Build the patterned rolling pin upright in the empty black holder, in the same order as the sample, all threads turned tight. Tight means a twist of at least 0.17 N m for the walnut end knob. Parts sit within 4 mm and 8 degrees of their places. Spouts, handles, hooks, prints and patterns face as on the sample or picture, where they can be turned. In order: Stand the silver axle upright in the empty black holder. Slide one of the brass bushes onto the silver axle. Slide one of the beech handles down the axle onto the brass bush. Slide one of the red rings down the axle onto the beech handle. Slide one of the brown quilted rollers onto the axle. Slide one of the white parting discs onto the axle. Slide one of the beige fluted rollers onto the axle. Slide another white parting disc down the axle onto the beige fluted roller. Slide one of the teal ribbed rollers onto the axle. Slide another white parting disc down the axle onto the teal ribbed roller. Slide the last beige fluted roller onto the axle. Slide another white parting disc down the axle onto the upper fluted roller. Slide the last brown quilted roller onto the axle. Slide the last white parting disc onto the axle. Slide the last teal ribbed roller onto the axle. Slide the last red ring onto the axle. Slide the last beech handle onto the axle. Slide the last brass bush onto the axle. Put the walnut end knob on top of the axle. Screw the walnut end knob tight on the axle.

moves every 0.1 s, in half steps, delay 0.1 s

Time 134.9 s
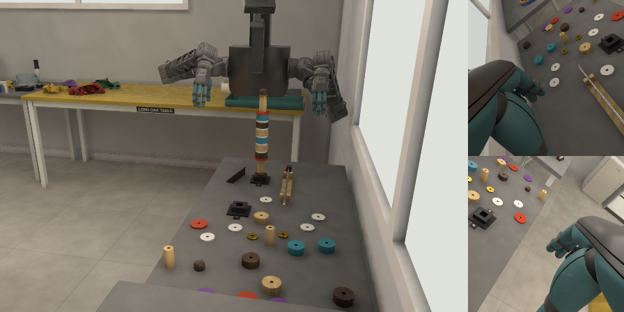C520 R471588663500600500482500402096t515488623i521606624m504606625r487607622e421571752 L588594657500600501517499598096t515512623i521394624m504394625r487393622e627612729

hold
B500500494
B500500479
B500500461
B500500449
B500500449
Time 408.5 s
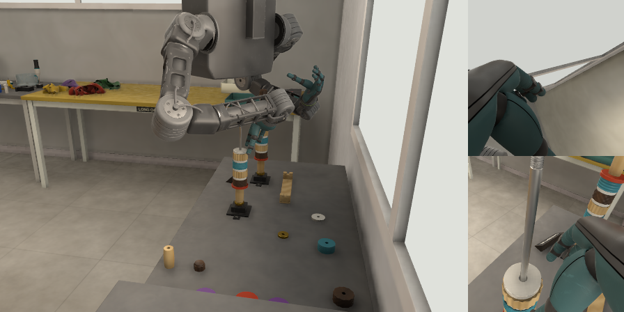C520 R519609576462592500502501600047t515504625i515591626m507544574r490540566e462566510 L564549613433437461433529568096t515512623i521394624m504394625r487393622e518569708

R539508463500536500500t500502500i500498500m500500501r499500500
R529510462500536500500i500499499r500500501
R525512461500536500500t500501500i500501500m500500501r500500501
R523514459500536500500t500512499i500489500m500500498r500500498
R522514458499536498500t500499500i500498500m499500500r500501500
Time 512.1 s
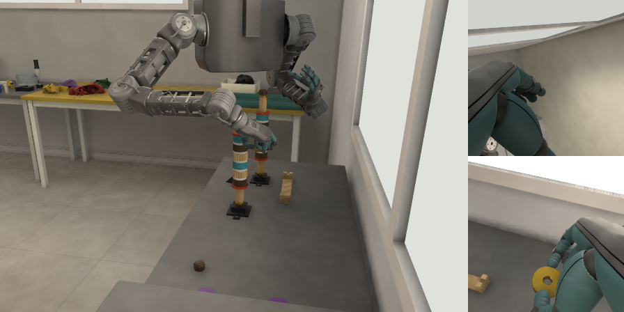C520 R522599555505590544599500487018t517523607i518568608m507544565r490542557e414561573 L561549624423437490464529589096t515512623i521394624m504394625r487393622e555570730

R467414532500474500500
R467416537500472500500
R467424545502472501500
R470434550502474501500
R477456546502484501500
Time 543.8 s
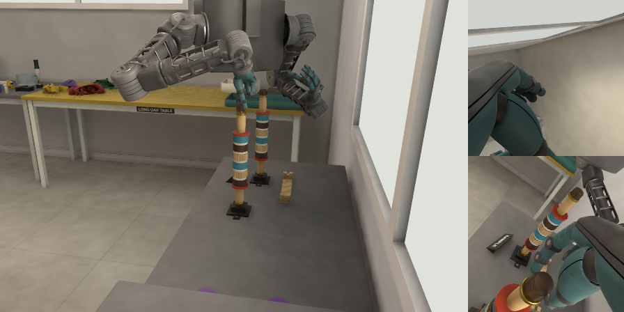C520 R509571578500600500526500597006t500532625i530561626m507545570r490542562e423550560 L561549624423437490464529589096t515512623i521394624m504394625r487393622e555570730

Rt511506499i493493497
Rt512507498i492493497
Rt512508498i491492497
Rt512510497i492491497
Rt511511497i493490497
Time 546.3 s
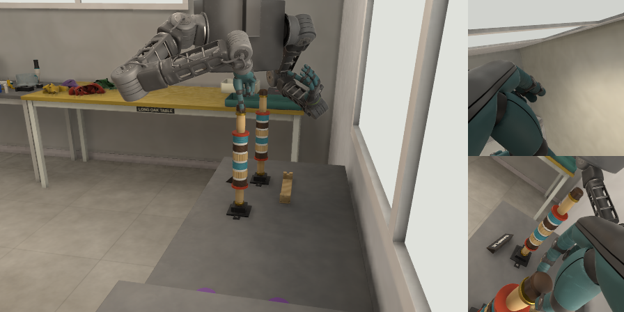C520 R509571578500600500526500597015t511525625i519566626m507545570r490542562e423550560 L561549624423437490464529589096t515512623i521394624m504394625r487393622e555570730

hold
Rt503499499i498502500
Rt501496499i499505500
R500500500t498496500
Rt492498500i506502500
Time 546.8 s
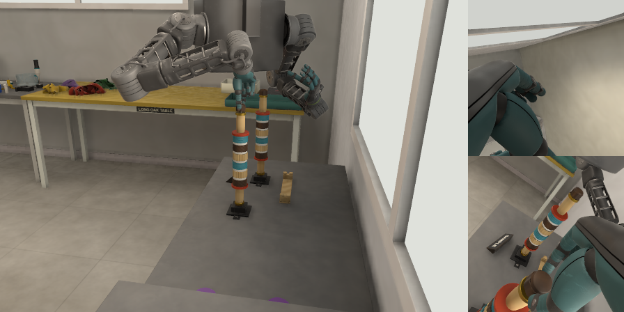C520 R509571578500600500526500597021t517522624i515571626m507545570r490542562e423550560 L561549624423437490464529589096t515512623i521394624m504394625r487393622e555570730

Rt484503500i513498500
Rt482508500i517493500
Rt487510500i513491500
Rt496510500i504490499
Rt505512499i497489498
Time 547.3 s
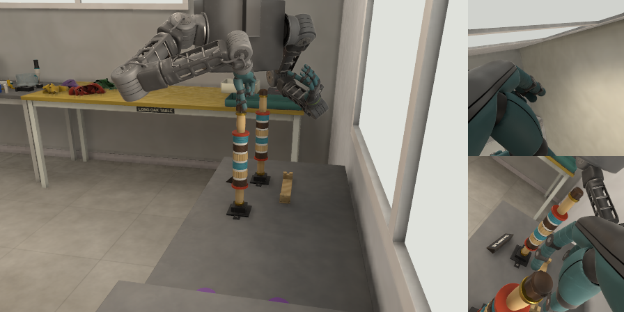C520 R509571578500600500526500597009t497530625i533563626m507545570r490542562e423550560 L561550624423437490464529589096t515512623i521394624m504394625r487393622e555570730

Rt509512499i493488497
Rt510507500i494492498
Ri494492498
Rt510505499i493493497
Rt511506499i492493497
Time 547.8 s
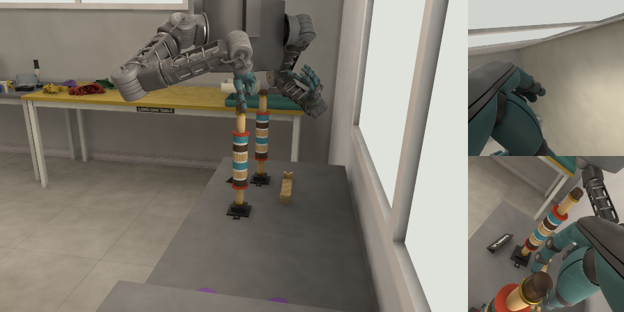C520 R509571578500600500526500597007t501531625i529562626m507545570r490542562e423550560 L561549624423437490464529589096t515512623i521394624m504394625r487393622e555570730

Rt513507498i492493497
Rt513508498i492492497
Rt513510497i493491497
Rt511512497i493490497
Rt509513496
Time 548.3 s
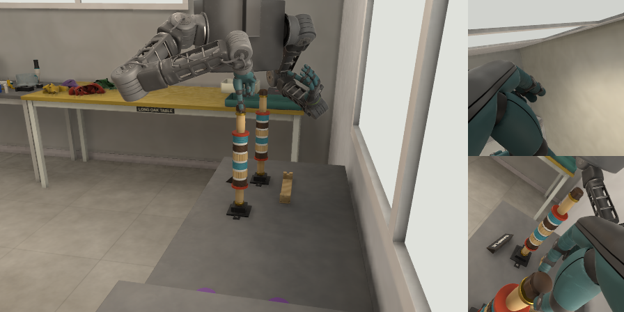C520 R509571578500600500526500597016t513525625i517566626m507545570r490542562e423550560 L561549624423437490464529589096t515512623i521394624m504394625r487393622e555570730

Rt504500499i497502500
Rt501497499i499504500
Rt500496500i499505500
Rt495497500i503503500
Rt488501500i511500500
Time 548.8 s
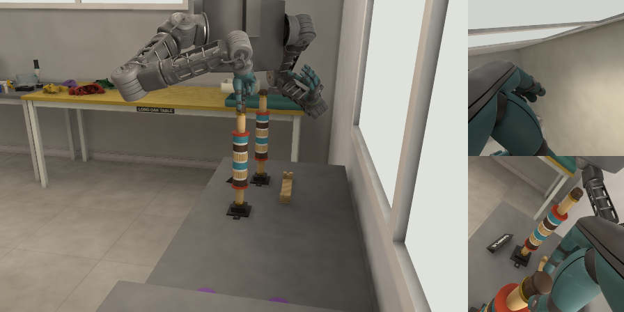C520 R509571578500600500526500597022t516521625i515571626m507545570r490542562e423550560 L561549624423437490464529589096t515512623i521394624m504394625r487393622e555570730

Rt482506500i517495500
Rt483509500i516492500
Rt491510500i508491499
Rt502511499i499489498
Rt509512499i494488497
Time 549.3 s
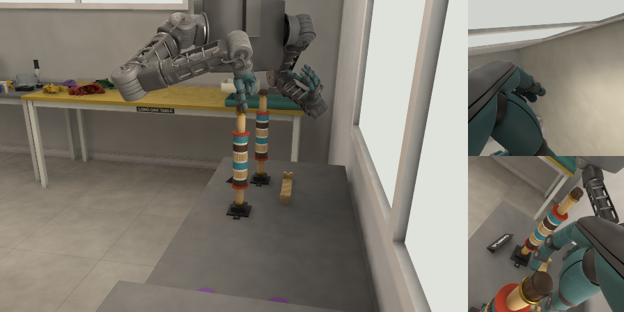C520 R509571578500600500526500597006t497532625i532562625m507545570r490542562e423550560 L561550624423437490464529589096t515512623i521394624m504394625r487393622e555570730

Rt511508500i494491498
Ri494492498
Rt510506500i494492498
Rt511506499i493492497
Rt512506498i492493497
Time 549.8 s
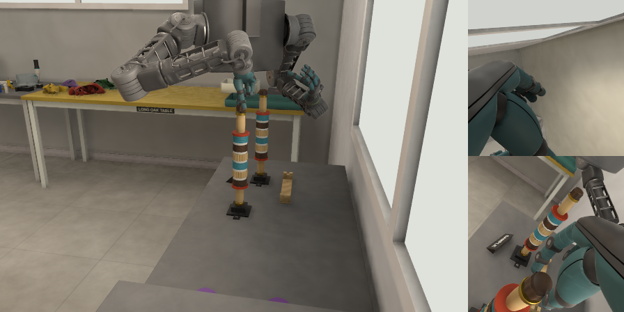C520 R509571578500600500526500597008t502530625i529562626m507545570r490542562e423550560 L561549624423437490464529589096t515512623i521394624m504394625r487393622e555570730

Rt512507497i491493496
Rt513509497i492492497
Rt512511497i493491497
Rt510512497
Rt505501500i496501500
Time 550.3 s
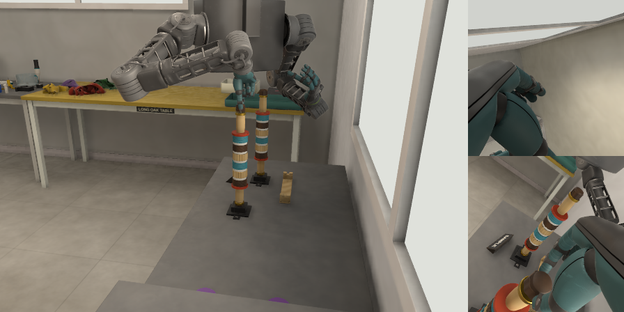C520 R509571578500600500526500597016t515525625i517567626m507545570r490542562e423550560 L561549624423437490464529589096t515512623i521394624m504394625r487393622e555570730

Rt502498499i498503500
Rt501496500i499505500
Rt498497500i501503500
Rt491499500i508501500
Rt483504500i514496500
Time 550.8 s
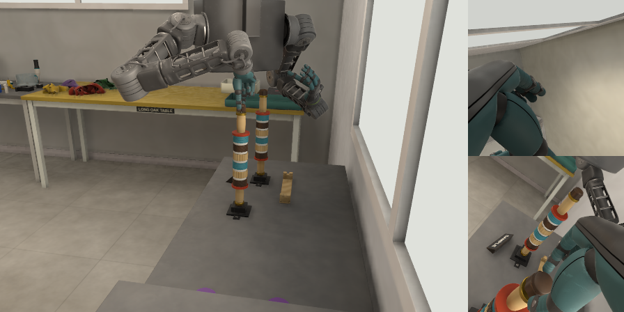C520 R509571578500600500526500597022t514521625i517571626m507545570r490542562e423550560 L561549624423437490464529589096t515512623i521394624m504394625r487393622e555570730

Rt482508500i517492500
Rt488509500i511491500
Rt498510500i503491499
Rt506512500i495489498
Rt510512499i493488497
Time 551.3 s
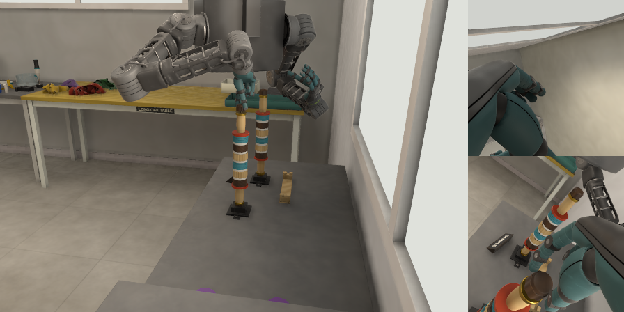C520 R509571578500600500526500597005t498532625i532560626m507545570r490542562e423550560 L561550624423437490464529589096t515512623i521394624m504394625r487393622e555570730

Rt510507500i494492498
Ri494492497
Rt511506499i493493497
Rt511506498i492493496
Rt513507498i492493497
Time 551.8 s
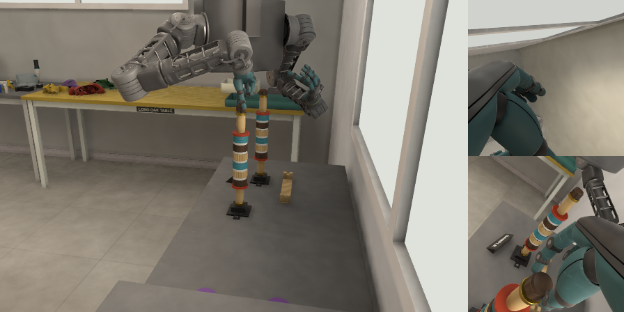C520 R509571578500600500526500597009t503529625i527563626m507545570r490542562e423550560 L561550624423437490464529589096t515512623i521394624m504394625r487393622e555570730

Rt513508497i492492497
R500500500t513510497i493491497
Rt511512497i494490497
Rt509513497
Rt503500499i497502500
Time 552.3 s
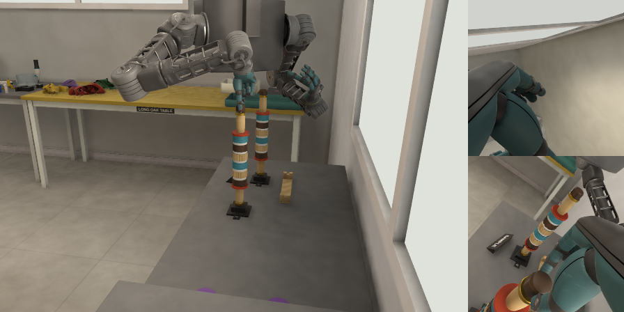C520 R509571578500600500526500597016t516524625i516566626m507545570r490542562e423550560 L561549624423437490464529589096t515512623i521394624m504394625r487393622e555570730

Rt501497499i498505500
Rt499497500i499505500
Rt494498500i505503500
Rt486501500i512499500
Rt481507500i517494500
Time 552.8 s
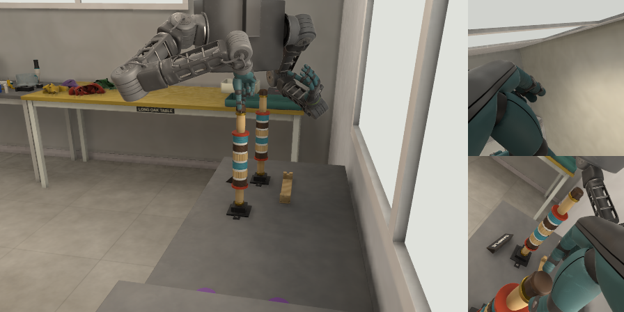C520 R509571578500600500526500597021t511521625i520571626m507545570r490542562e423550560 L561549624423437490464529589096t515512623i521394624m504394625r487393622e555570730

Rt484509500i515492500
Rt494510499i507491499
Rt504512499i498489498
Rt509512499i493488497
Rt510507500i493491498
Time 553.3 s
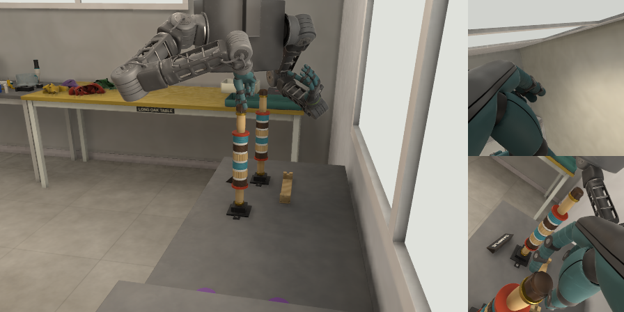C520 R509571578500600500526500597004t499533624i532561625m507545570r490542562e423550560 L561550624423437490464529589096t515512623i521394624m504394625r487393622e555570730

Rt510506500
Rt511505500i494492498
Rt511506499i493493497
Rt512507498i492493496
Rt513508498i491492497
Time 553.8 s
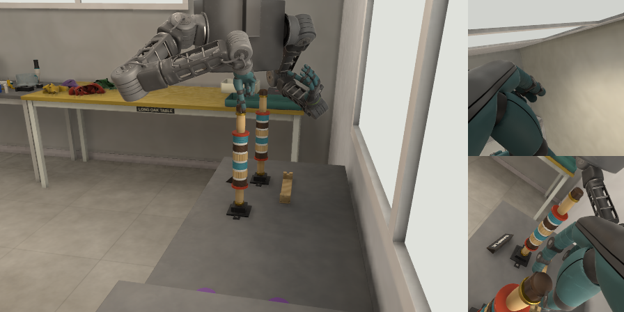C520 R509571578500600500526500597011t504529625i526564626m507545570r490542562e423550560 L561550624423437490464529589096t515512623i521394624m504394625r487393622e555570730

Rt513509497i492491497
Rt512511497i493490497
Rt510512497
Rt504500500i497501500
Rt502498499i499504500
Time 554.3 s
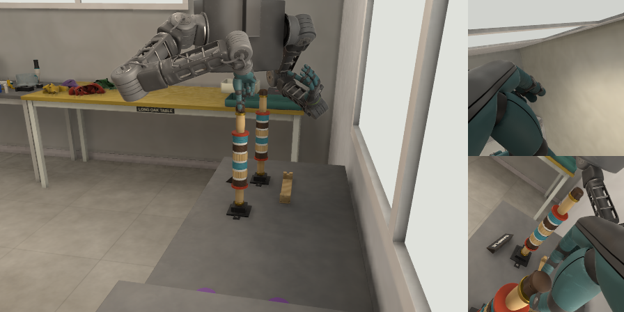C520 R509571578500600500526500597016t517525625i515567626m507545570r490542562e423550560 L561549624423437490464529589096t515512623i521394624m504394625r487393622e555570730

Rt500496499i499505500
Rt497497500i502503500
Rt489499500i509500500
Rt483505500i516495500
Rt482509500i516492500
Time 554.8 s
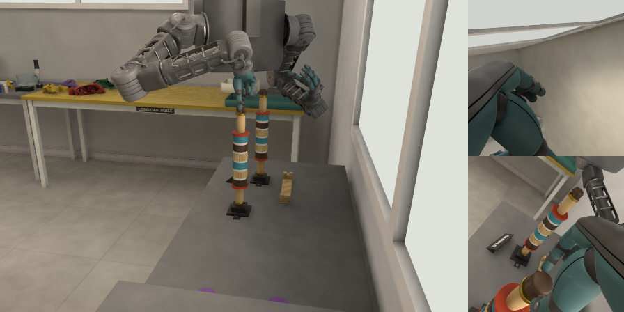C520 R509571578500600500526500597020t507522625i524570626m507545570r490542562e423550560 L561549624423437490464529589096t515512623i521394624m504394625r487393622e555570730

Rt490510500i510491500
Rt500511500i501490499
Rt507512500i494489498
Rt509511499i493489497
Rt510506500i494492497
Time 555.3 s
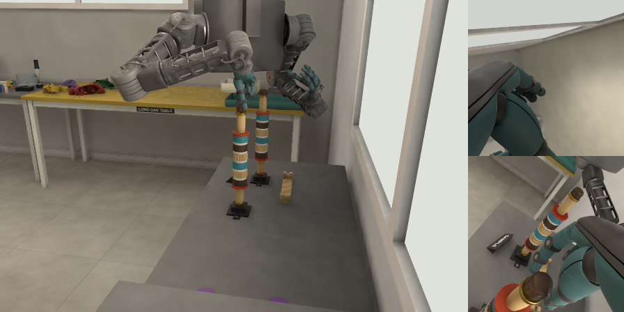C520 R509571578500600500526500597004t499533625i531561626m507545570r490542562e423550560 L561549624423437490464529589096t515512623i521394624m504394625r487393622e555570730

Ri494492497
Rt511505499i493493497
Rt512506498i492493497
Rt513507498i492493497
Rt513509498i492492497
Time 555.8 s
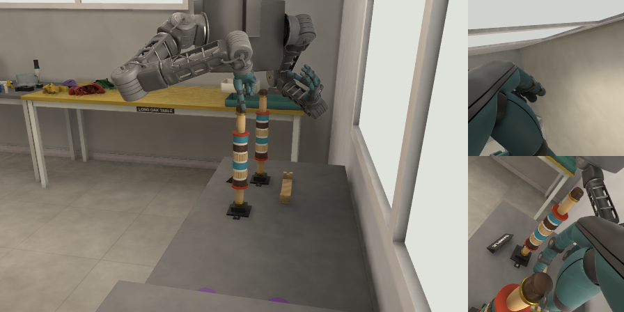C520 R509571578500600500526500597013t505527625i524565626m507545570r490542562e423550560 L561550624423437490464529589096t515512623i521394624m504394625r487393622e555570730

Rt513511497i493491497
Rt511512497i495490497
Ri497489497
Rt502499499i497502500
Rt501496499i499505500
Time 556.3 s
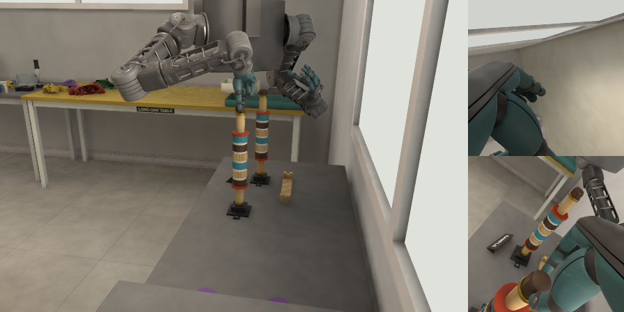C520 R509571578500600500526500597016t517525625i515567626m507545570r490542562e423550560 L561549624423437490464529589096t515512623i521394624m504394625r487393622e555570730

Rt499496500
R500500500t492498500i506502500
Rt485502500i514498500
Rt481508500i517493500
Rt486510500i513491500
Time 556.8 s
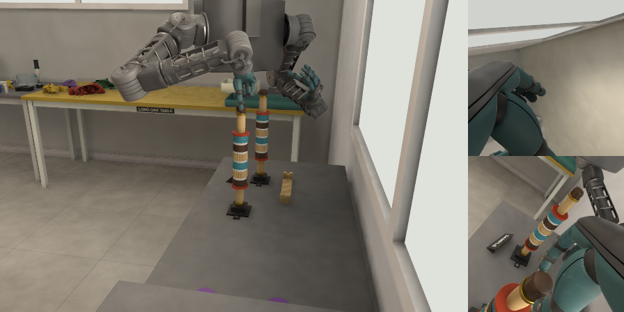C520 R509571578500600500526500597018t503523625i527569626m507545570r490542562e423550560 L561550624423437490464529589096t515512623i521394624m504394625r487393622e555570730

Rt496511500i504491499
Rt505512500i496489498
Rt509512499i493488497
Rt510507500i494491498
Rt510506500
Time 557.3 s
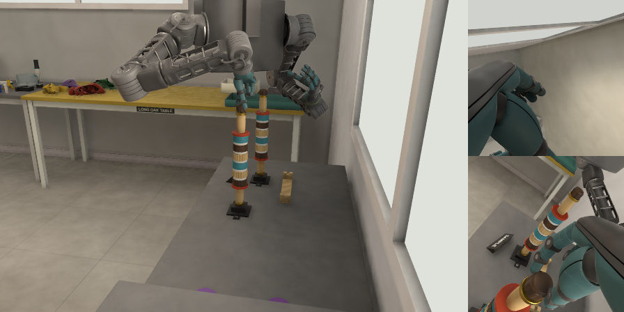C520 R509571578500600500526500597005t499533625i531561626m507545570r490542562e423550560 L561550624423437490464529589096t515512623i521394624m504394625r487393622e555570730

Rt511505499i494493497
Rt512506499i493493497
Rt513507498i491493496
Rt513508498i491492497
Rt513510497i492491497
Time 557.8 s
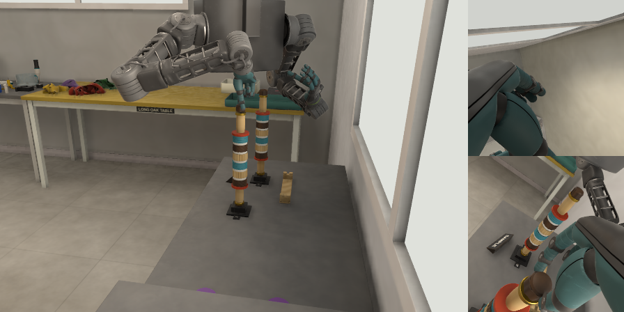C520 R509572578500600500526500597013t507527625i523565626m507545570r490542562e423550560 L561550624423437490464529589096t515512623i521394624m504394625r487393622e555570730

Rt511511497i494490497
Rt509513496
Rt503500499i497502500
Rt501497499i498505500
Rt500496500i499505500
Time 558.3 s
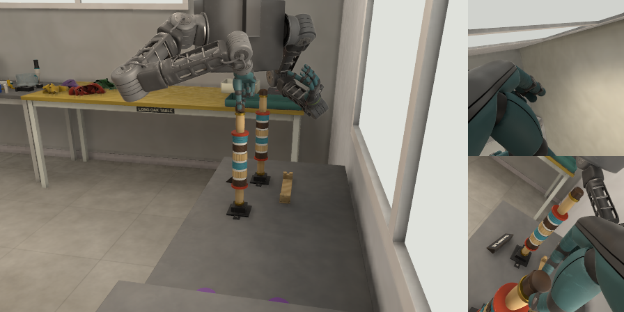C520 R509572578500600500526500597018t516524625i515569626m507545570r490542562e423550560 L561549624423437490464529589096t515512623i521394624m504394625r487393622e555570730

Rt495497500i503503500
Rt488500500i511499500
Rt482506500i516495500
Rt483509500i516492500
Rt492510500i508491499
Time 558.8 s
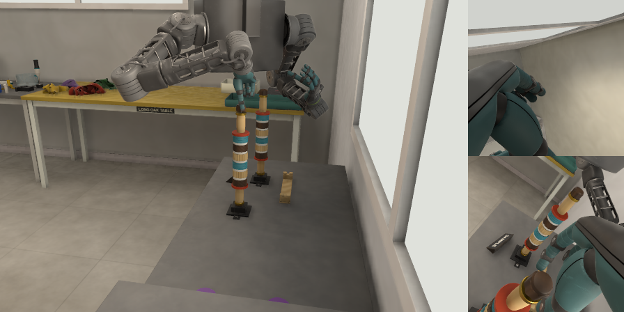C520 R509571578500600500526500597015t499525625i530567626m507545570r490542562e423550560 L561550624423437490464529589096t515512623i521394624m504394625r487393622e555570730

Rt502511500i500490499
Rt509512499i494488497
Rt511508500i494491498
Ri494492498
Rt510506499i493492497
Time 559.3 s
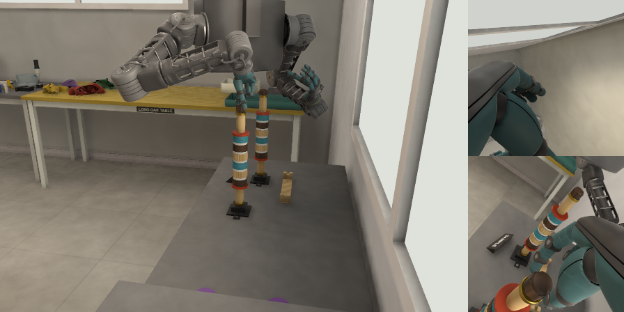C520 R509571578500600500526500597005t500533625i531561626m507545570r490542562e423550560 L561550624423437490464529589096t515512623i521394624m504394625r487393622e555570730

Rt510506499i492492497
Rt512507498i492492496
Rt513508498i492492497
Rt513510497i492492497
Rt512511497i493491497
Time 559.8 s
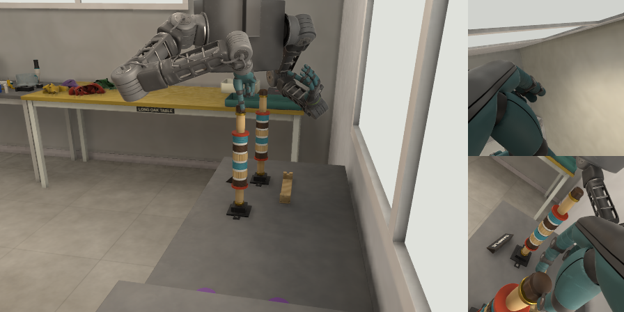C520 R509572578500600500526500597014t509526625i521566626m507545570r490542562e423550560 L561549624423437490464529589096t515512623i521394624m504394625r487393622e555570730

Rt510512497i495490497
Rt505501499i497501500
Rt502498499i498503500
Rt501496499i499505500
Rt498497500i501504500
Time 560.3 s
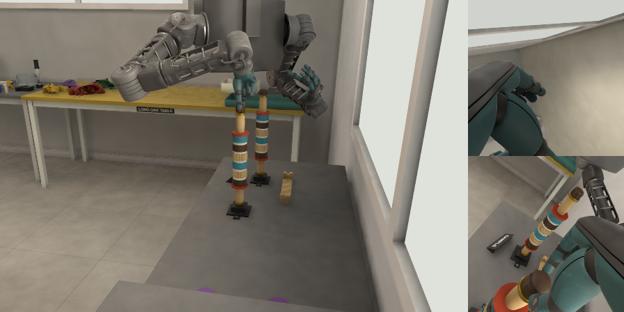C520 R509571578500600500526500597019t517523624i514570626m507545570r490542562e423550560 L561549624423437490464529589096t515512623i521394624m504394625r487393622e555570730

Rt491499500i508501500
R500502500t484504500i515496500
Rt482508500i517492500
Rt488509500i511491500
Rt497510500i502491499
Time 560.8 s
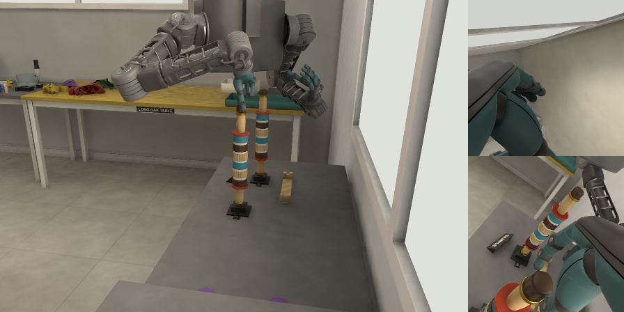C520 R509572578500600500526500597013t497527625i533565626m507545570r490542562e423550560 L561550624423437490464529589096t515512623i521394624m504394625r487393622e555570730

Rt506512500i495489498
Rt509512499i493488497
Rt510507500i494492498
Rt510506499i494492497
Rt511506499i493493497
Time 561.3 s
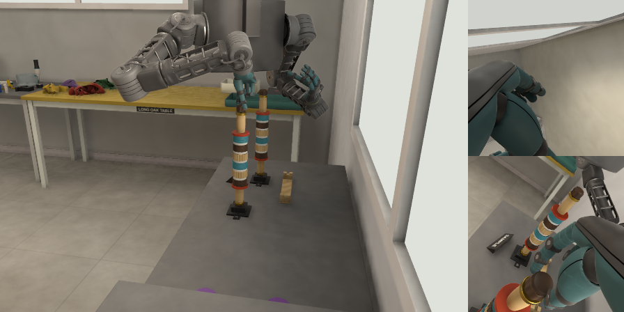C520 R509572578500600500526500597006t500532625i530561626m507545570r490542562e423550560 L561549624423437490464529589096t515512623i521394624m504394625r487393622e555570730

Rt512506499i493493497
Rt513508498i492493497
Rt513509498i492492497
Rt512510497i492491497
Rt510512497
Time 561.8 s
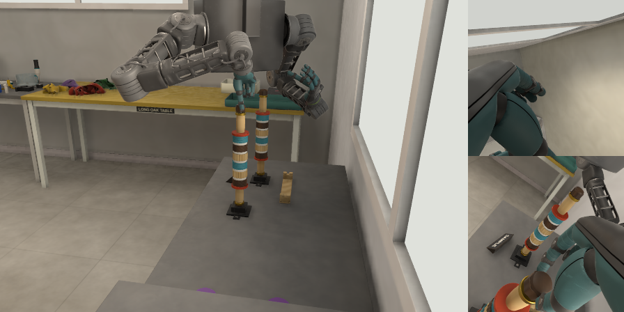C520 R509572578500600500526500597015t511526625i519566626m507545570r490542562e423550560 L561549624423437490464529589096t515512623i521394624m504394625r487393622e555570730

Rt508513496i497489497
Rt503499499i498502500
Rt502496499i499505500
Rt500496500i499505500
Rt494498500i504503500
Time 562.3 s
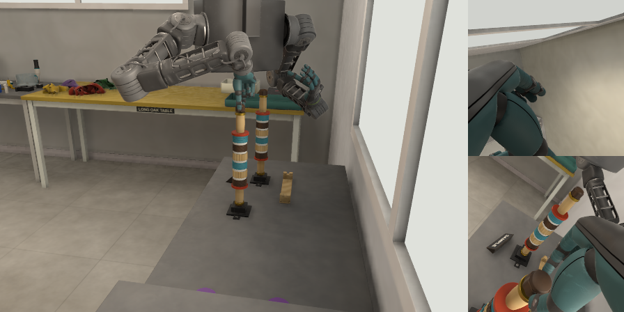C520 R509572578500600500526500597020t517522624i515571626m507545570r490542562e423550560 L561549624423437490464529589096t515512623i521394624m504394625r487393622e555570730

Rt486501500i512499500
Rt481507500i517494500
Rt484509500i515491500
Rt494510500i507490499
Rt504512499i498489498
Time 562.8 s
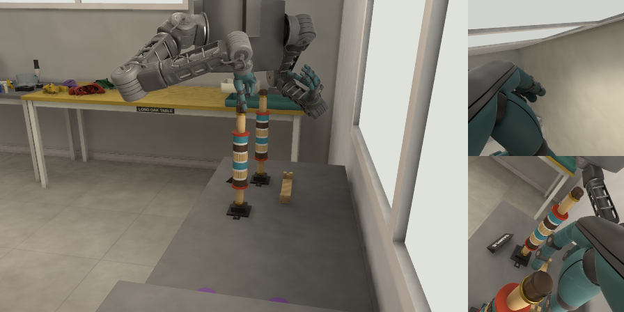C520 R509572578500600500526500597010t496529625i533563626m507545570r490542562e423550560 L561550624423437490464529589096t515512623i521394624m504394625r487393622e555570730

Rt510513499i493488497
Rt510507500i493491498
Rt510506500i494492498
Rt510506500i493492497
Rt511506499i493493497
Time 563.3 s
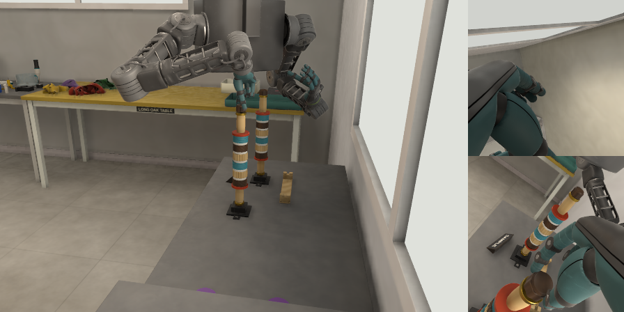C520 R509572578500600500526500597007t501531625i530562626m507545570r490542562e423550560 L561549624423437490464529589096t515512623i521394624m504394625r487393622e555570730

Rt512507498i492493496
Rt514508498i492492497
Rt513510497i492491497
Rt512511497i493490497
Rt510512496
